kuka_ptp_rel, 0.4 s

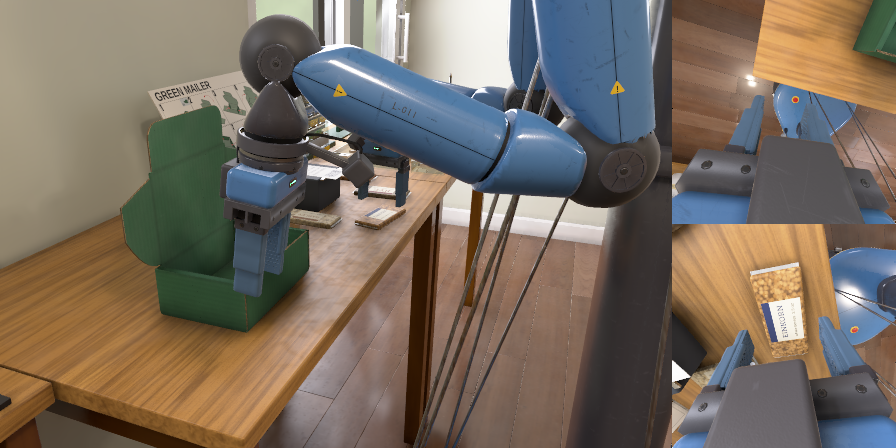R joints 29 -13 108 0 -95 76, 322 -350 51, 1 0 -100, -97 26 -1, 78. L joints 17 -22 135 2 -105 -16, 308 275 167, 15 0 -99, 0 -100 0, 45. Torso joints 783. Base. Camera 60 785 439, 28 -89 -36, -95 -30 0

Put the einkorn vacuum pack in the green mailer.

R: PTP_REL {A1 0.25, A2 0.39, A3 -5.77, A4 -0.02, A5 5.41, A6 0.24}
L: PTP_REL {A1 0.11, A2 0.00, A3 -0.03, A4 0.04, A5 0.02, A6 -0.10}
